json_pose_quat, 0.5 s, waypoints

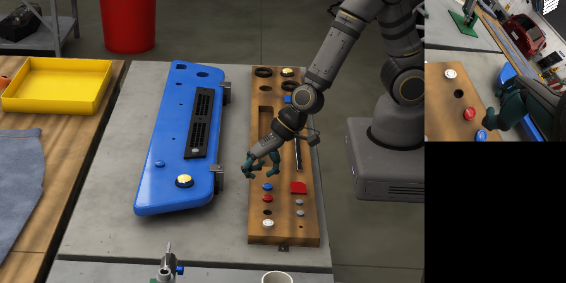R 404 186 58, 1 1 -100, 95 33 1, 15, tips 15 20 91, 14 59 91, 5 37 62. Base. Camera 453 1587 969, 4 -86 -50, -100 -6 2
{"arm": {"position": [0.404, 0.186, 0.058], "rotation": [0.001, 0.581, 0.814, 0.006], "gripper": 0.015, "thumb": [0.015, 0.020, 0.091], "index": [0.014, 0.059, 0.091], "middle": [0.005, 0.037, 0.062]}, "base": [0.000, 0.000, 0.000]}

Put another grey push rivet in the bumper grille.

{"arm": {"position": [0.313, 0.242, 0.030], "rotation": [0.000, 0.674, 0.738, 0.000]}}
